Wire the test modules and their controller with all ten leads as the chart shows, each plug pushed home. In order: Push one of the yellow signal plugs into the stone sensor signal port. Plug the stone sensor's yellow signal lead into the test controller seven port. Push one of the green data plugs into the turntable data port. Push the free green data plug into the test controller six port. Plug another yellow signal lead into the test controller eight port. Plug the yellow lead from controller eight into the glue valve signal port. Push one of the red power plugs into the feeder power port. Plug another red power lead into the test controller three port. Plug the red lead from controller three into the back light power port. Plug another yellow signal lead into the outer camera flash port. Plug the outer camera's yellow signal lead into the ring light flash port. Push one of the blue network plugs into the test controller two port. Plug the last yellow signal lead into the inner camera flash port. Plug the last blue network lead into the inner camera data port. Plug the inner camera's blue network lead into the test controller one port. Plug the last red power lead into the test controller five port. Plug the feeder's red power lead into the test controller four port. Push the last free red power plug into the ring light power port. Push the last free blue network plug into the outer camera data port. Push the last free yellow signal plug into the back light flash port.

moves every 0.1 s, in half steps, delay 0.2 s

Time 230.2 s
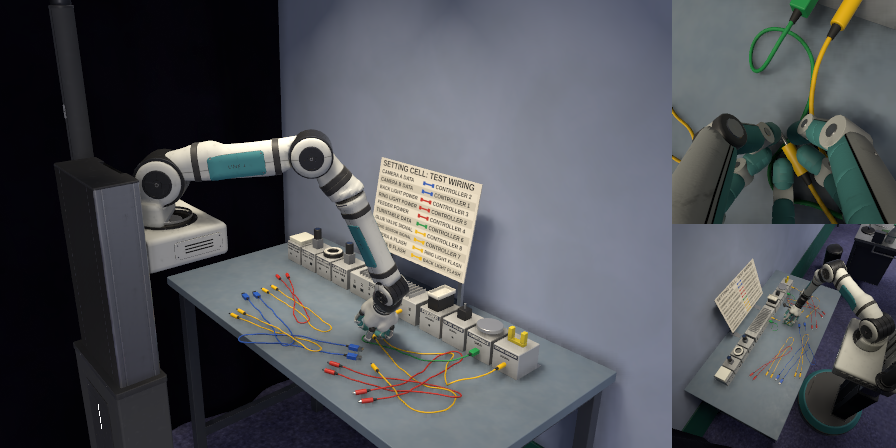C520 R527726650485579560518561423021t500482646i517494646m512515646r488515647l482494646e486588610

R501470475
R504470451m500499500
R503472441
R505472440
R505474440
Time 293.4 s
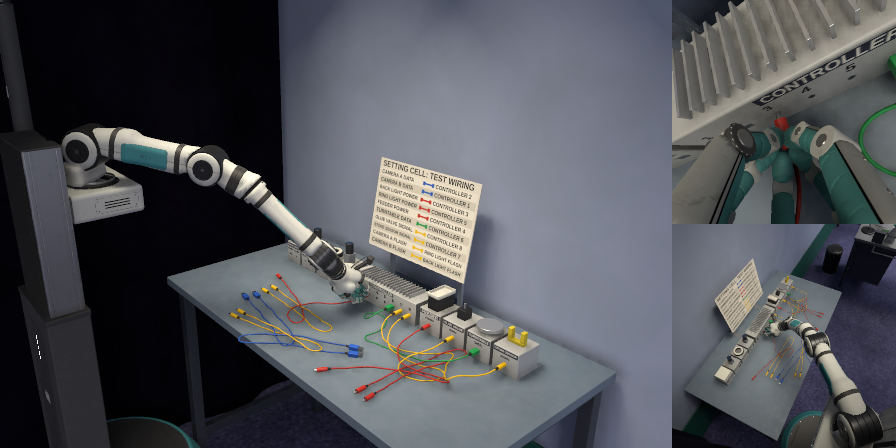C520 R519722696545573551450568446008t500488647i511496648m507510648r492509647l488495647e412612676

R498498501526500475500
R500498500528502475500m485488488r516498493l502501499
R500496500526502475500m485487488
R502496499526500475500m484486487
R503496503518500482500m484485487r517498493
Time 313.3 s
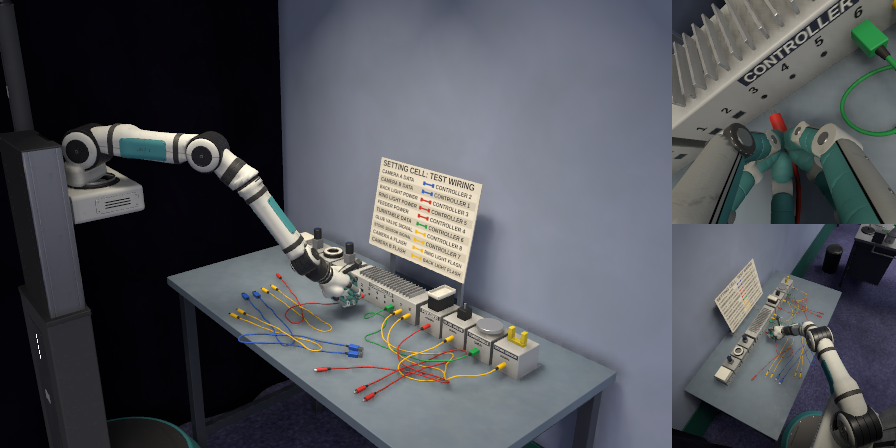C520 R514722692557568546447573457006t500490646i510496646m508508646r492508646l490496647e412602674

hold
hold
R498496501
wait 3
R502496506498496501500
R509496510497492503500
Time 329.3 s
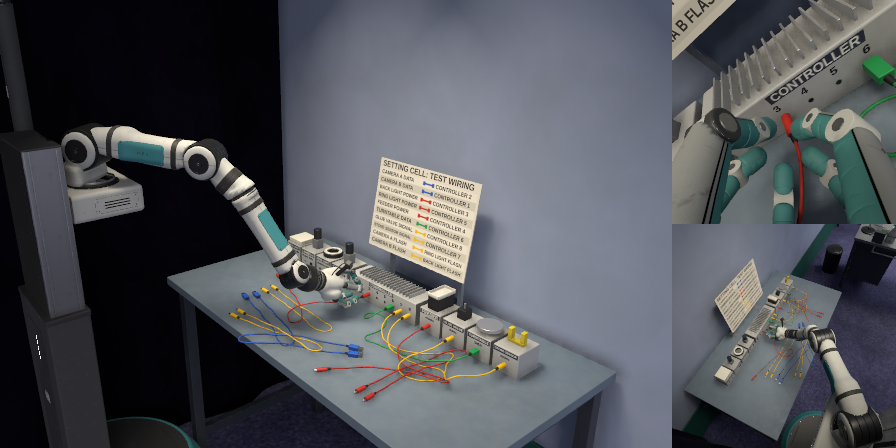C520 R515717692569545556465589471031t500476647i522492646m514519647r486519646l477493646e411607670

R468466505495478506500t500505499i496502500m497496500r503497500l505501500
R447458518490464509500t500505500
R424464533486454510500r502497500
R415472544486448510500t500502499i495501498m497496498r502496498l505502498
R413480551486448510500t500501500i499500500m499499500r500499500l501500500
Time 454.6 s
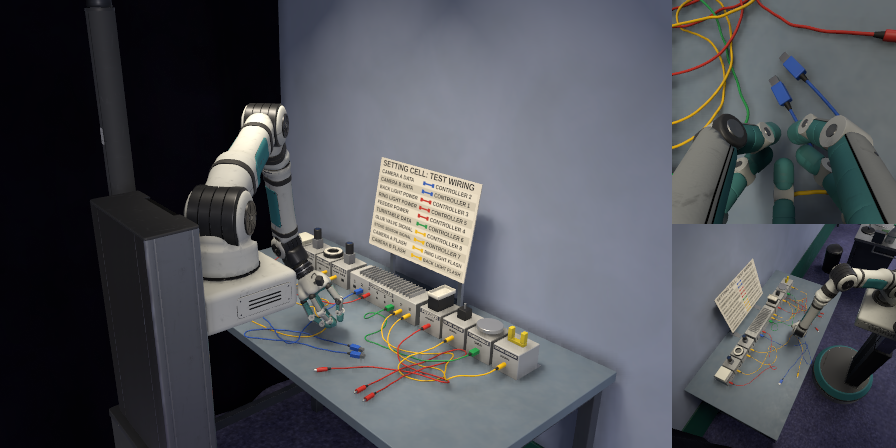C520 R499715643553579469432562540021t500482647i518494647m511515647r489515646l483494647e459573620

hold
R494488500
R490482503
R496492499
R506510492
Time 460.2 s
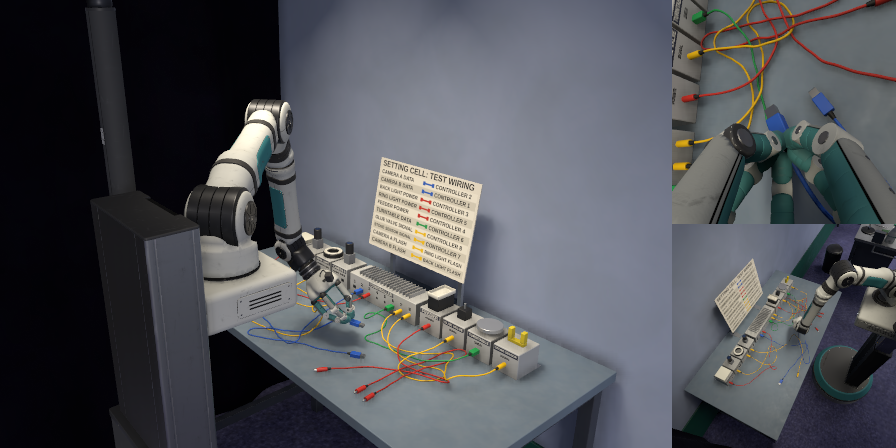C520 R508710639564571471435570529004t500491645i511496646m507508646r492508646l489496647e461571619

R467490598499456496500
R469494597499458498500
R471496598501458498500
R471500598501458498500
R472502600501460498500
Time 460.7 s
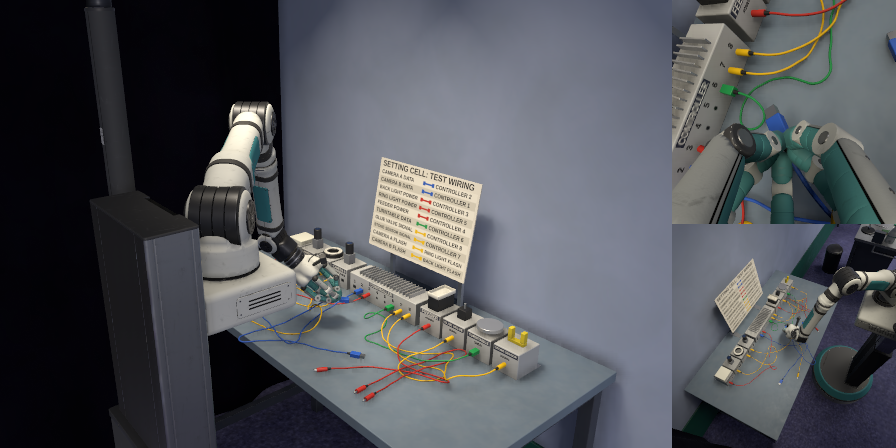C520 R500707666572569497431572501004t500491645i511496646m507508646r492508646l489496647e452572620

R474508600501460498500
R477512599503460497500
R481518598503460497500
R484524599501458498500
R490538593501458498500
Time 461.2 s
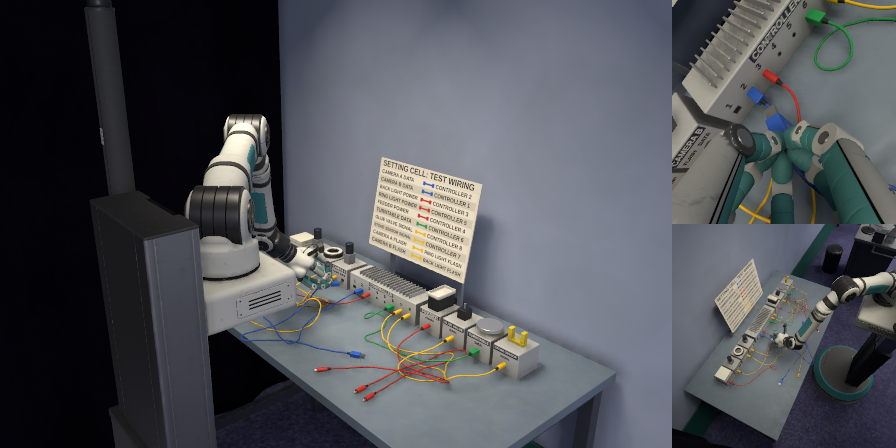C520 R493709694570567524437574477004t500491645i511496646m507508646r492508646l489496647e448580623

R500548584503462497500
R509548558504472499500
R512538534502482499500
R508520512502490501500
hold
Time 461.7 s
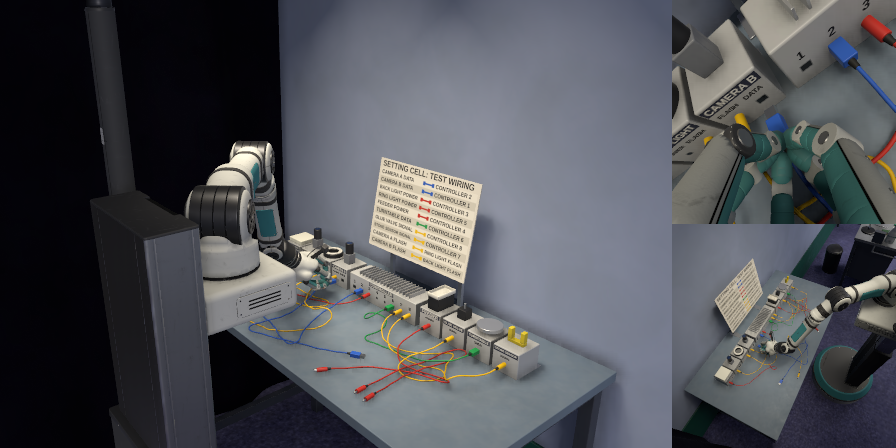C520 R492720716561565545449576459004t500491645i511496646m507508646r492508646l489496647e450597625

R501498496
hold
hold
hold
R504498501501500498500
R510498505503500495500
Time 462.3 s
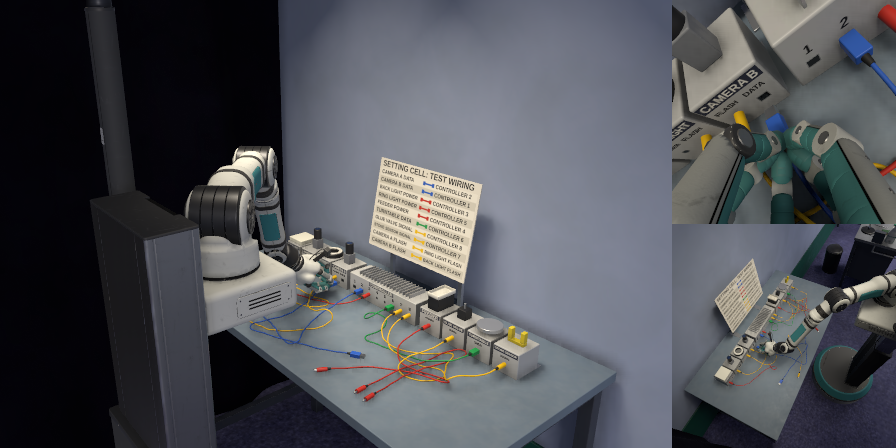C520 R493722717560565547450576459004t500491645i511496646m507508646r492508646l489496647e451600625

R512498507503500495500
R510496505503500495500
R509496503
R507496504
R508498506502500499500
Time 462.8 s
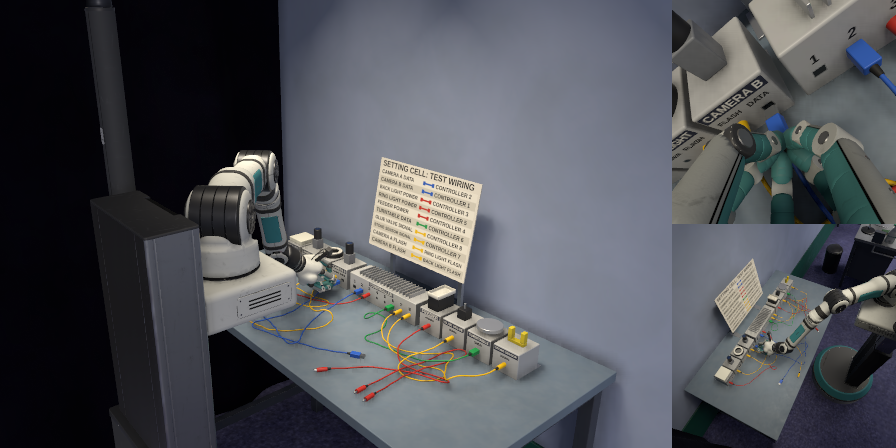C520 R495722719562562548453578460004t500491645i511496646m507508646r492508646l489496647e452603625

R507498504
Rt500504498i492503495m495495496r506495496l509503495
R504496501t500505497i490504494m494494495r506494495l510504494
Rt500506497i489504494m493493494r507493495l512504493
Ri488504493m492492494r508492494l513504492
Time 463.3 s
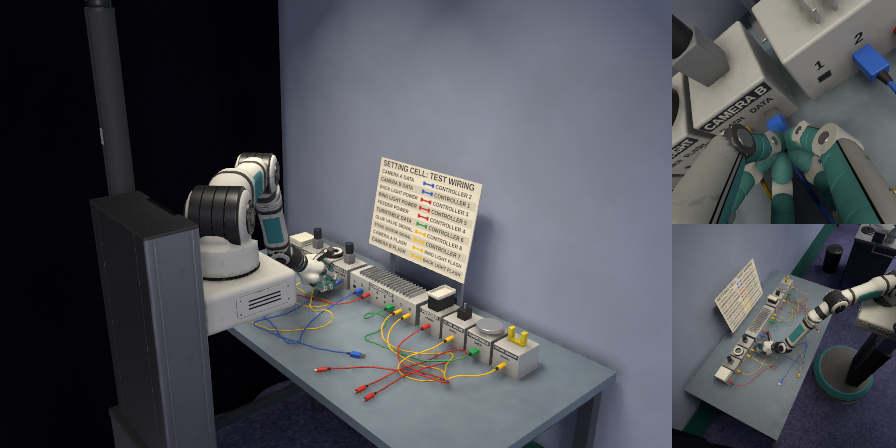C520 R496722721562562548453579460004t500491645i511496646m507508646r492508646l489496647e452604625

R504496499501500498500t500507496i487504492m492491493r508491493l514504491
R504496499508500491500m492490493
R504498499514500483500i487504492
R502500501517500480500r508491493
R502498501515500481500
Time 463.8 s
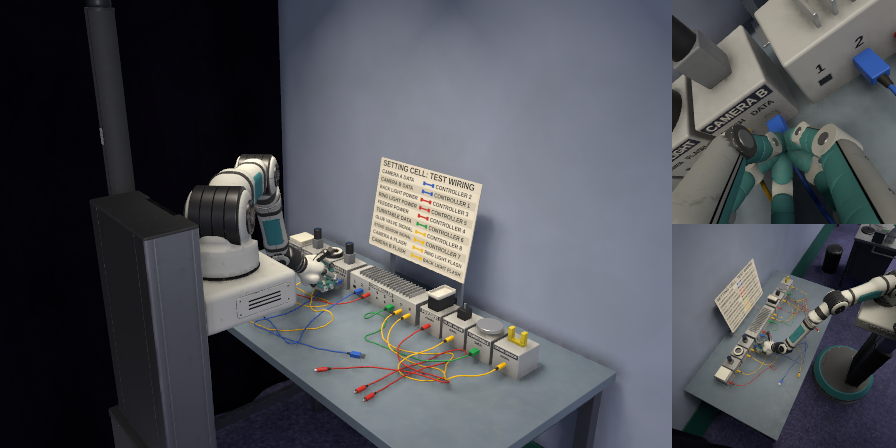C520 R497722721564558550456582463003t500492645i511497646m507508645r493508645l490497646e452605625

R507496502511500488500
R510496505
R513494509
R516492512l514504492
R519492513
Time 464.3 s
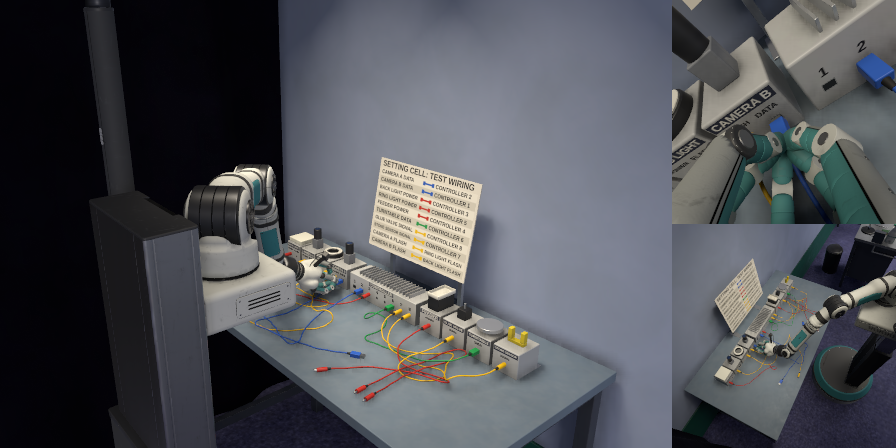C520 R497723721569547555465588469003t500492645i511496646m507508645r493508645l490497646e450612625

R520494511
R520492511
R521492515
R520492513
R516492510t500504497i490503494m493493494r507493495l511503493
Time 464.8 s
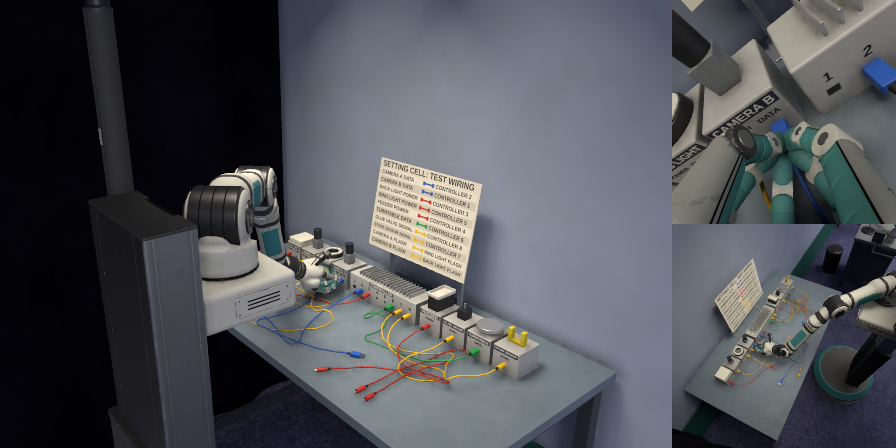C520 R499722723569547555465588469004t500492645i511497646m508508646r492509645l490497647e451613625

R510494505t500502499i493502497m494495497r506495497l508502496
R504496501i493502496
R501498498
R500500494501500498500m494494496r506494496l509502495
Rt500505498i491503495m493493495r507493495l510503494
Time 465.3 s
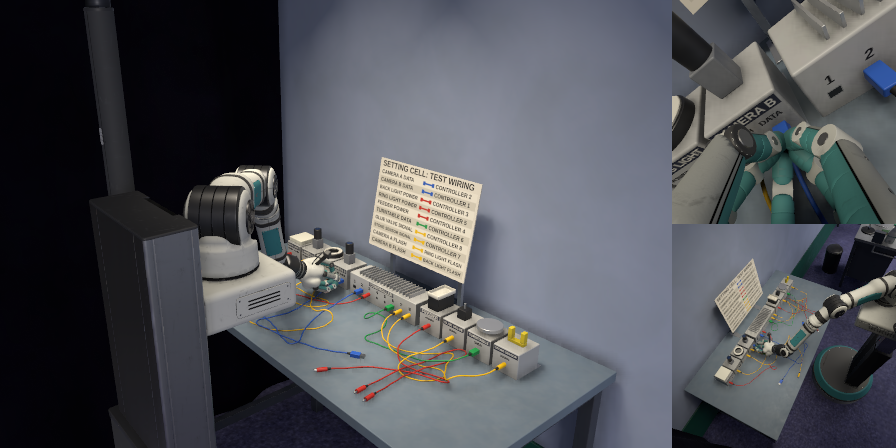C520 R499722722569547555464588470006t500491645i511496646m508509646r492509646l489497647e451612625

R501498496t500506497i490504494m493492494r508492494l511504493
Ri488504493m492491493r509491493l513504492
Rt500498501i499500500m498500500r503500500l501500499
Rt500495502i502500501m500503501r501502501l498499500
R501498498t500493501i505499500m502506501r499506501l495499500
R504500499t500491500i507498499m504510500r497509500l493498499
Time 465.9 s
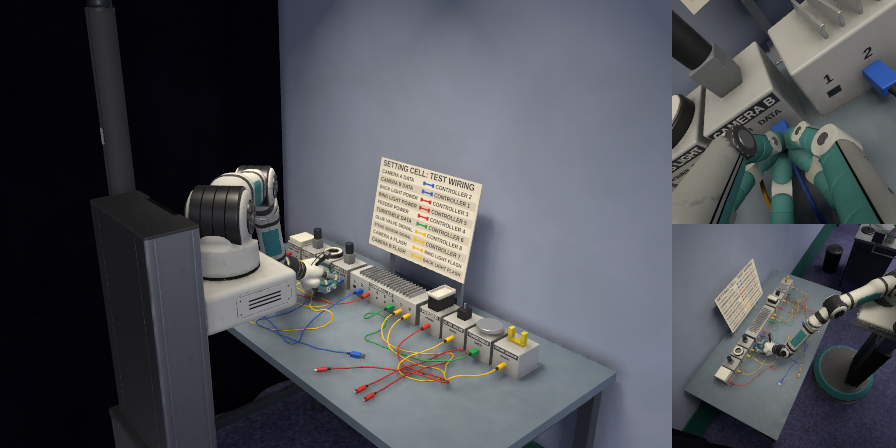C520 R499722722570546555465589470006t500490646i512496647m508508647r491509647l488496647e451612625

R504500499t500490499i508498499m506512499r495512499l492498499
Rt500493500m505510499r495512500
R501496498m503503500r496509500
Rm500499501
hold
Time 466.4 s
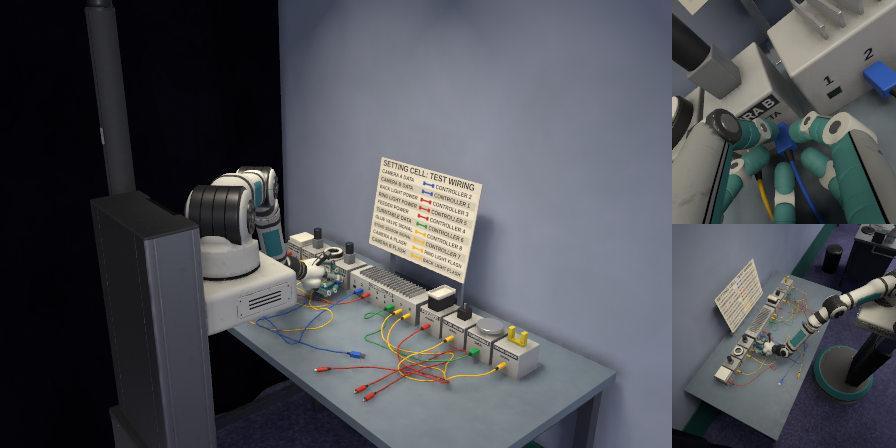C520 R499722723570546555465589470031t500478646i520494646m514520646r487520646l480493646e451613625

R499498498
R500498500r500500501
R501496498r501499501
R501490498r501498501
R499484496r501497500
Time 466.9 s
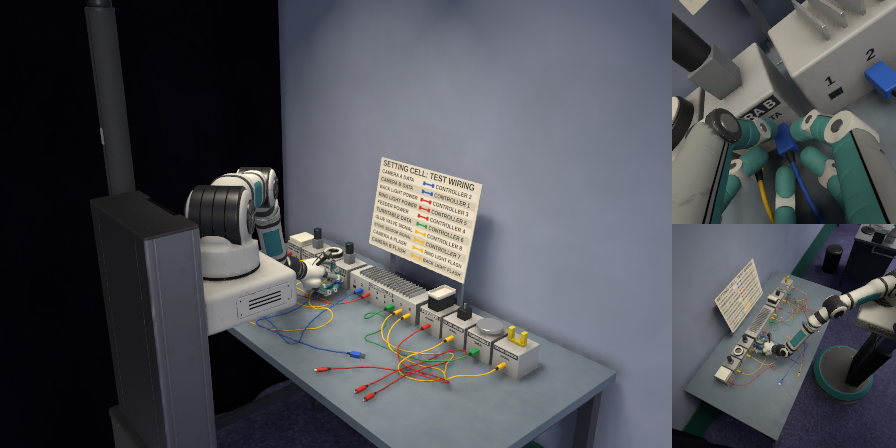C520 R499722723570546555465589470032t500477647i521493646m513519647r485523646l479493646e451613625

R494474493r501496500
R488464489t500502500i499500500m499498500r500497500l501500500
R480452481t500504500i496501500m498496500r502496500l503501500
R472444469500502500500t500502499i498501499m499497499r502497499l502501499
R474444454499514502500t500505498i493502497m496494497r505493497l507502497
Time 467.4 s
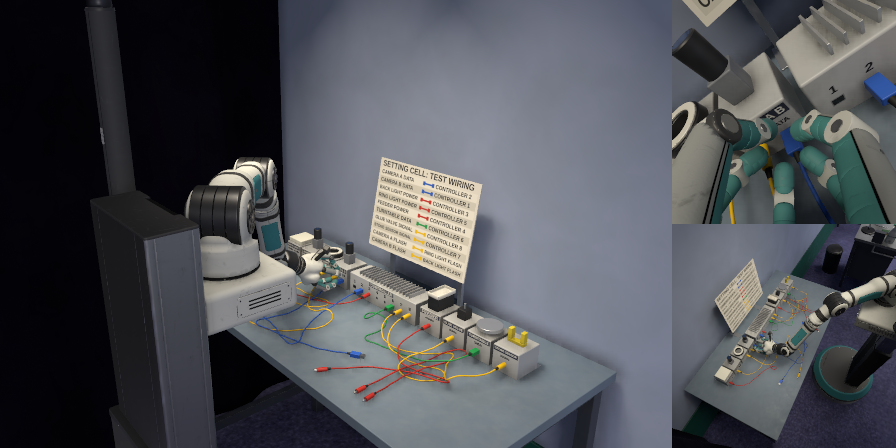C520 R498716721570546555465589470028t500478647i521493646m513518647r486519647l479493646e451607625

R482454439496524507500t500501500i499500500m499499500r502498500l502501500
R490468419495532510500t500502499i498501499m498497498r502497498l502501499
R496480403495534510500t500505498i494502497m496494497r504495497l506502497
R498490396495536510500t500499500i501500500m500501500r500500501l499500500
R500494396495534510500t500501499i498501499m498498499r502497499l503501499
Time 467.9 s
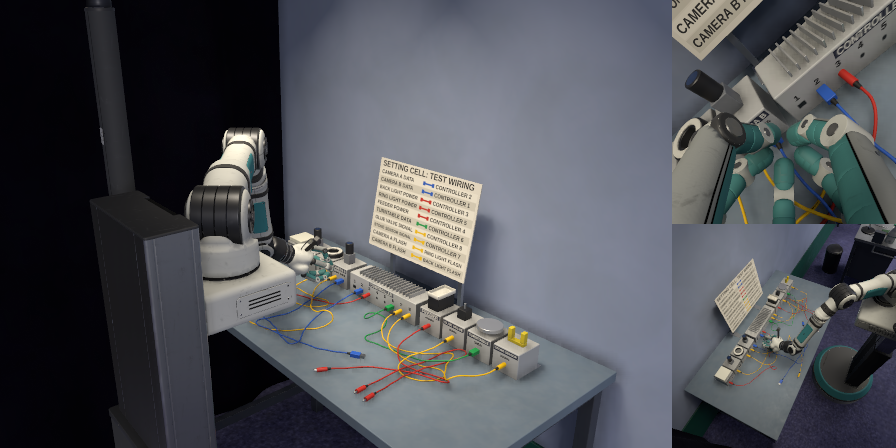C520 R493705706576551541456586475017t500483645i516495645m510513645r490514645l484495645e446589625

R502498395495534510500t500504498i494502497m496495497r504494496l506502497
R504502394497534509500t500507497i491503495m494492495r506491494l509503495
R504506394497534509500i493502496r504494496l507502496
R506508396499534511500t500494503i507498504m505506504r496506504l493498504
R506510396499534511500m505507504
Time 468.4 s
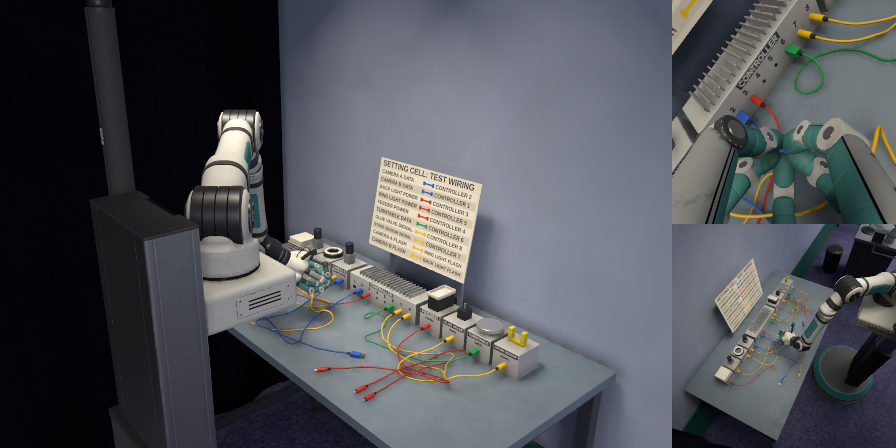C520 R493705678579559516443581487006t500488643i510496642m506508642r493508642l490496642e444577622

R506510396499534511500t500495503
R508512395499534511500l497499502
R511514397502534512500
R513520398502534512500
R515522404502534512500
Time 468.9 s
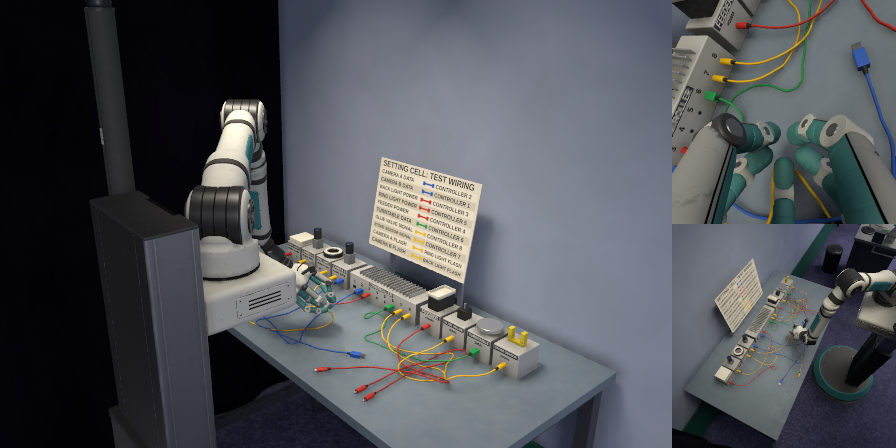C520 R495709650574567493434575506020t500481647i517494646m511515646r490514646l483494646e447571620

R513522425503530510500
R512520450502524508500
R507512475499514504500
hold
R499498498500500500500
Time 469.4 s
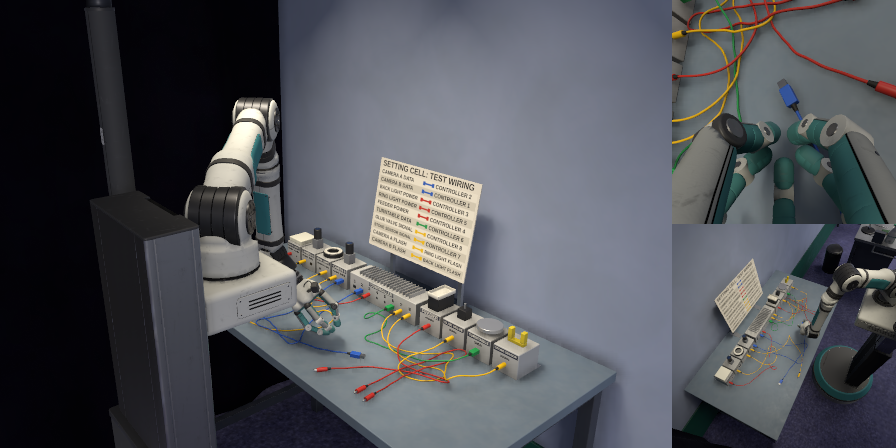C520 R498715631564573477431568525020t500481647i517494646m511515646r490514646l482494647e454570619

hold
hold
R521520485t500498500i502499501m501502501r499502501l498500500
R542540473r499502501
R552550466m501501500r499502500
R549546469i501500500
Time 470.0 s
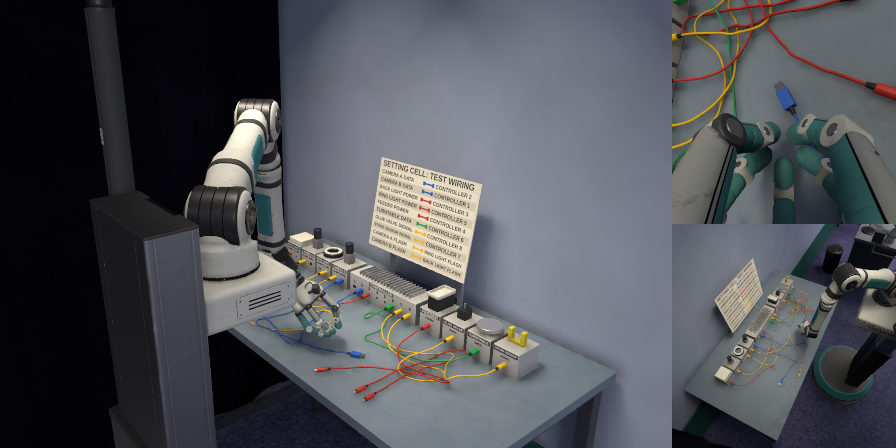C520 R499716630564573476432568525021t500481647i518494646m511515646r489515647l482494647e456572620

R531538478
R512526490
R501514498
hold
R501506498m500505502
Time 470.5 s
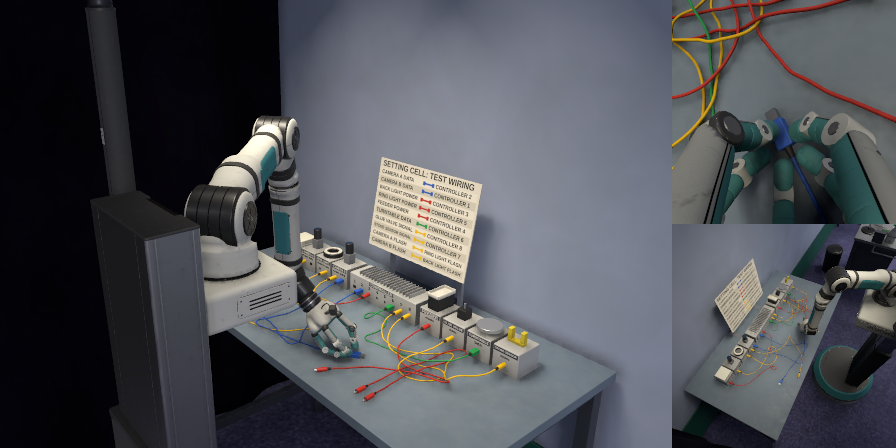C520 R509727624564573476432568525021t500480647i519494647m511514645r489514645l481494647e465581621

Rt500502500i498501500m499504502r499504502l502500500
Rt500505500i495502500m497501502r501501502l505501500
Rt500505500m497500502r504498502l505501500
Rt500506500i495502500r502501503l506502500
Rt500505500i494502500m497500502r502500502l506502500
Rt500502499i497501498m498502500r501501500l503501498
